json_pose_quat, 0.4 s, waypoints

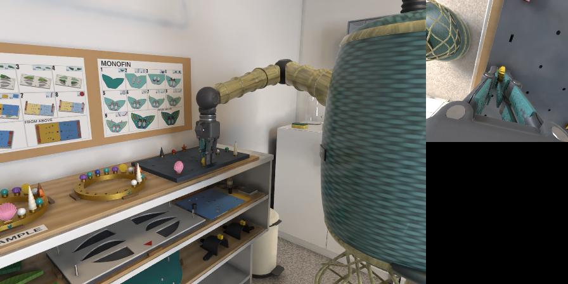R 550 -327 873, 0 1 -100, 86 -52 0, 10. Base. Camera 332 661 1162, 19 -96 -21, -98 -20 0
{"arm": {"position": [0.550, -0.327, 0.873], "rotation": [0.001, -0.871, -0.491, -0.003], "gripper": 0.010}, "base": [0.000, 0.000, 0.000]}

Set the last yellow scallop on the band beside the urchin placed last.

{"arm": {"position": [0.550, -0.327, 0.883], "gripper": 0.000}, "base": [0.000, 0.000, -0.001]}
